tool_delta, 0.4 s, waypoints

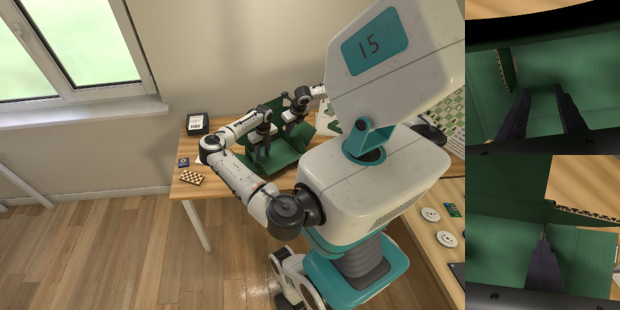R 201 812 871, -13 97 22, 86 0 50, 0. L 67 846 751, 0 100 1, 87 0 50, 40. Base. Camera 1648, -7 74 67, 100 9 0

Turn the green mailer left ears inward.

R497501514500498500500 L462468430500500500460 B500500500
